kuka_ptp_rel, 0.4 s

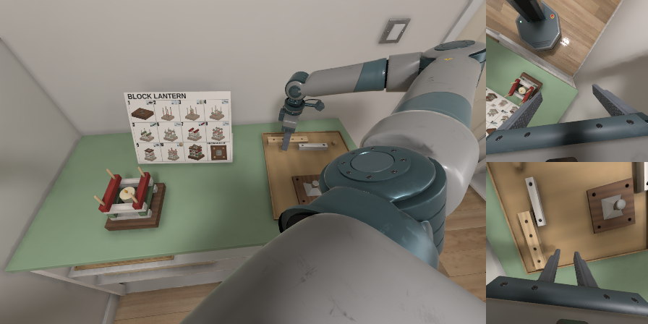R joints 58 92 -81 109 84 -68 -8, 390 -606 884, -1 0 -100, -43 90 1, 35. L joints 101 47 -70 102 -76 115 -121, 562 289 1241, 0 0 -100, 0 100 0, 128. Torso joints 764. Base. Head -46 50. Camera 108 -57 1484, 44 -46 -77, -72 -70 0

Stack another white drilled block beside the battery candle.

R: PTP_REL {A1 -3.57, A2 3.11, A3 -2.63, A4 -11.41, A5 7.15, A6 6.95, A7 -27.03}
L: PTP_REL {A1 -0.01, A2 -0.02, A3 -0.01, A4 -0.05, A5 -0.03, A6 0.00, A7 -0.04}
